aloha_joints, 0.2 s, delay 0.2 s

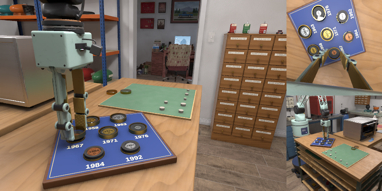R joints -5 42 124 0 15 88, 653 59 919, -1 0 -100, -99 -13 1, 55. Torso joints 219. Base. Camera 291 -255 1155, 90 29 -31, 32 -95 2
[-0.095, 0.730, 2.159, -0.005, 0.259, 1.540, 0.31, 0.219, 0.000, 0.000, 0.000]

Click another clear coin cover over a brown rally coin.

[-0.095, 0.752, 2.150, -0.010, 0.257, 1.545, 0.26, 0.219, 0.000, 0.000, 0.000]
